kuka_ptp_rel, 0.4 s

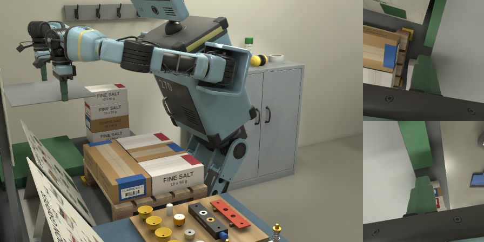R joints 117 56 -74 88 92 -107 37, 529 -381 1081, 2 2 -100, -8 -100 -2, 0. L joints 127 4 -90 66 101 -97 58, 551 -8 1080, 1 0 -100, -7 -100 0, 0. Torso joints 435. Base. Camera 937 1412 1453, -50 -81 -31, -85 53 -1

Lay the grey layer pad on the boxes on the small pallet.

R: PTP_REL {A1 0.58, A2 -4.39, A3 -0.71, A4 13.56, A5 4.38, A6 1.77, A7 19.12}
L: PTP_REL {A1 1.09, A2 17.96, A3 -0.53, A4 21.59, A5 1.66, A6 0.61, A7 3.26}
L: GRIP(0.2)
SET_torso({t1 2.0})
